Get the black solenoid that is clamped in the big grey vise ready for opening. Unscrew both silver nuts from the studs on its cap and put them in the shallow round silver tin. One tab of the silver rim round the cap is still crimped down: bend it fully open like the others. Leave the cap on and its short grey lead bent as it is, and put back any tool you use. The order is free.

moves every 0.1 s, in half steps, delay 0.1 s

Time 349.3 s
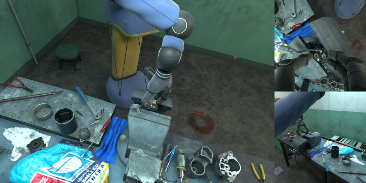C550 R539645360500600500579500562047t500465676i515534678m485534678e453532424

R520496499
R522498499t500502500
R524498501
R518496499t500505500
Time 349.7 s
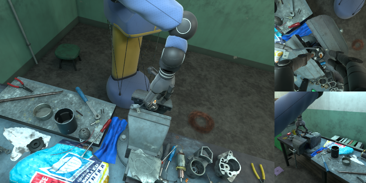C550 R542646360500600500579500562051t500460677i515534678m485534678e456531424

R510494492t500506499
R492496490t500507499
R474496493
R470496505t500501500
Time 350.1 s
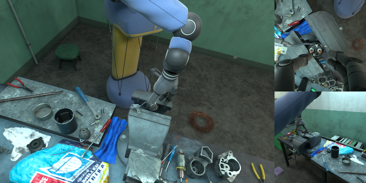C550 R544645358499600500578500562047t500465676i515534678m485534678e458532423

R475496517t500498500
R488496514
hold
hold
